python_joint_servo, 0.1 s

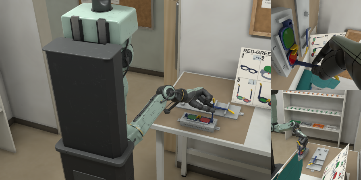R joints 19 -9 121 -35 -53 -34, 492 -292 103, 1 -87 -50, 100 -2 4, 0, tips 15 45 147, 22 67 150, 8 54 76, -14 51 67. Torso joints 676. Base. Camera -936 -525 1078, 78 35 -52, 38 -92 -4
arm.servo_j([0.340, -0.153, 2.120, -0.610, -0.929, -0.594])
arm.gripper.move(0.000)
arm.move_thumb(0.015, 0.045, 0.147)
arm.move_index(0.022, 0.067, 0.150)
arm.move_middle(0.008, 0.054, 0.076)
arm.move_ring(-0.014, 0.051, 0.067)
torso.move(0.676)
base.move(0.000, 0.000, 0.000)

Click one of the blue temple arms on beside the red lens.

arm.servo_j([0.345, -0.152, 2.105, -0.602, -0.929, -0.597])
arm.move_thumb(0.026, 0.078, 0.133)
arm.move_index(0.029, 0.032, 0.131)
arm.move_middle(0.008, 0.053, 0.077)
arm.move_ring(-0.014, 0.051, 0.068)
